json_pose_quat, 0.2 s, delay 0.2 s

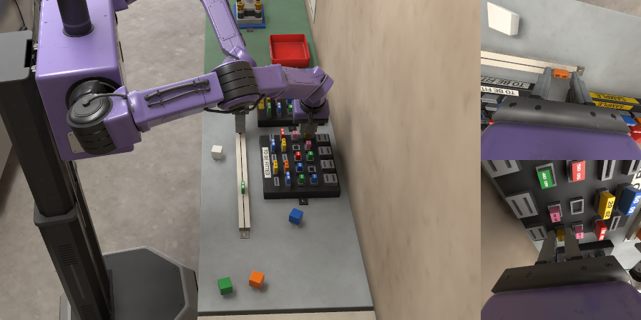R 609 -13 921, 4 22 -97, -98 18 0, 19. L 433 81 909, 0 0 -100, 18 98 0, 39. Base. Camera 176 -1152 1987, 15 70 -70, 98 -21 -1
{"right": {"position": [0.609, -0.013, 0.921], "rotation": [0.086, -0.636, 0.764, 0.073], "gripper": 0.019}, "left": {"position": [0.433, 0.081, 0.909], "rotation": [0.001, -0.091, -0.996, -0.001], "gripper": 0.039}, "base": [0.000, 0.000, 0.000]}

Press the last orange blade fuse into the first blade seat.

{"right": {"position": [0.606, -0.021, 0.959], "rotation": [0.086, -0.626, 0.772, 0.072]}, "left": {"position": [0.434, 0.081, 0.896], "rotation": [0.000, -0.091, -0.996, 0.000], "gripper": 0.000}}
